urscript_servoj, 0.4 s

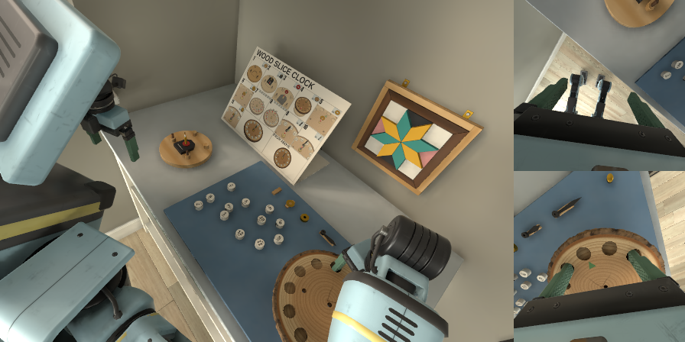R joints 119 104 -61 94 -86 109 -148, 325 -657 104, 1 0 -100, -66 -75 -1, 101. L joints 148 10 -76 107 -65 100 -78, 370 -18 161, 0 0 -100, 0 -100 0, 110. Torso joints 225. Base. Camera 62 -487 624, 66 20 -73, 41 -91 12
servoj([2.0788, 1.8178, -1.0666, 1.6353, -1.5045, 1.9099, -2.5799]) # right
rq_move(22) # right
servoj([2.5828, 0.1764, -1.3212, 1.8736, -1.1408, 1.7481, -1.3616]) # left
rq_move(0) # left
set_torso([0.225])
set_base([0.000, 0.000, 0.0000])

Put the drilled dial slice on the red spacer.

servoj([1.9348, 1.6753, -0.8595, 1.8030, -1.4336, 1.9585, -2.2535]) # right
rq_move(45) # right
servoj([2.5819, 0.1778, -1.3213, 1.8753, -1.1412, 1.7472, -1.3612]) # left
set_base([0.000, 0.000, -0.0001])
